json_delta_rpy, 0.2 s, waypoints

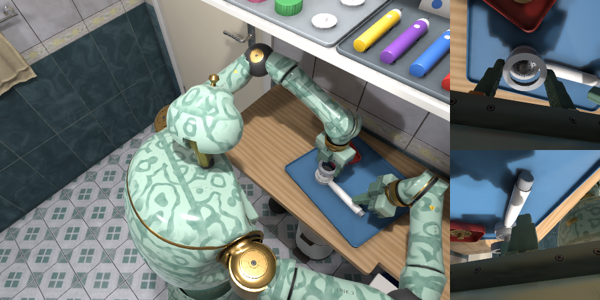R 494 -173 66, -33 47 -82, -82 -58 -1, 0. L 490 -38 76, -1 1 -100, 17 -99 -1, 61. Base. Camera 48 -398 931, 17 56 -81, 89 -44 -11

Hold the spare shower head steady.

{"right": {"position": {"x": 1.1, "y": -0.3, "z": -21.9}, "rotation": {"roll": -0.1, "pitch": 0.0, "yaw": -0.3}}, "left": {"position": {"x": -6.1, "y": -1.4, "z": -20.2}, "rotation": {"roll": 0.3, "pitch": 0.2, "yaw": -0.1}, "grip": 0.45}, "base": {"forward": 0.1, "left": -0.1, "turn_left": 0.0}}
